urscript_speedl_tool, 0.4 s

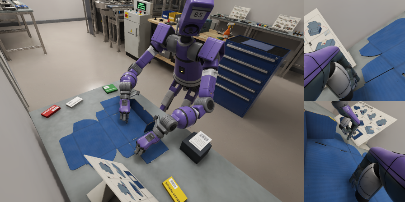R -92 725 659, 1 95 -30, 5 -30 -95, 0, tips 21 44 81, 17 47 124, 6 43 75, -10 40 66. L -4 711 439, -29 94 -16, 73 33 59, 0, tips 21 -44 80, 18 -48 125, 6 -44 74, -10 -40 67. Base. Camera 739, 6 63 77, 100 -10 0

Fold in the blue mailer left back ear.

speedl(in_tool([0.000, 0.000, 0.000, 0.00, 0.00, 0.00]), a=5) # right
rq_move(255) # right
set_thumb([0.000, 0.000, 0.000]) # right
set_index([-0.001, -0.001, -0.001]) # right
set_middle([0.000, 0.000, 0.000]) # right
set_ring([0.000, 0.000, 0.000]) # right
speedl(in_tool([0.012, -0.040, 0.045, -0.01, 0.07, 0.20]), a=5) # left
rq_move(255) # left
set_thumb([0.000, 0.000, 0.000]) # left
set_index([0.000, 0.000, 0.000]) # left
set_middle([0.000, 0.000, 0.000]) # left
set_ring([0.000, 0.000, 0.000]) # left
set_base([0.000, 0.000, 0.000])
